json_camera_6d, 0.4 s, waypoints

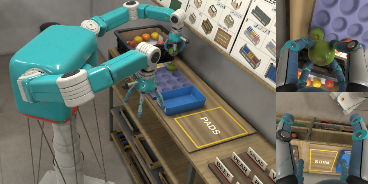R 24 44 1213, -4 82 57, 25 -54 80, 126, tips 0 -73 123, 72 0 123, 0 72 123, -72 0 123. L 204 -238 1807, -3 72 69, -6 69 -72, 47, tips 0 29 123, 30 0 123, 0 -32 123, -32 0 123. Base. Camera 1011, 4 -82 -57
{"right": {"position": [0.024, 0.044, 1.213], "rotation": [-0.967, -0.177, 0.181, 0.250, -0.545, 0.800], "gripper": 0.126, "thumb": [0.000, -0.073, 0.123], "index": [0.072, 0.000, 0.123], "middle": [0.000, 0.072, 0.123], "ring": [-0.072, 0.000, 0.123]}, "left": {"position": [0.204, -0.238, 1.807], "rotation": [0.998, 0.065, -0.026, -0.064, 0.692, -0.719], "gripper": 0.047, "thumb": [0.000, 0.029, 0.123], "index": [0.030, 0.000, 0.123], "middle": [0.000, -0.032, 0.123], "ring": [-0.032, 0.000, 0.123]}, "base": [0.000, 0.000, 0.000]}

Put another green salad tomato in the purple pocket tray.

{"right": {"position": [0.024, 0.043, 1.213], "rotation": [-0.967, -0.177, 0.182, 0.250, -0.545, 0.801], "gripper": 0.126, "thumb": [0.000, -0.073, 0.123], "index": [0.072, 0.000, 0.123], "middle": [0.000, 0.072, 0.123], "ring": [-0.072, 0.000, 0.123]}, "left": {"position": [0.227, -0.161, 1.839], "rotation": [0.961, 0.183, -0.209, -0.277, 0.681, -0.678], "gripper": 0.033, "thumb": [0.000, 0.021, 0.120], "index": [0.018, 0.000, 0.119], "middle": [0.000, -0.018, 0.118], "ring": [-0.017, 0.000, 0.119]}, "base": [0.000, 0.000, 0.000]}
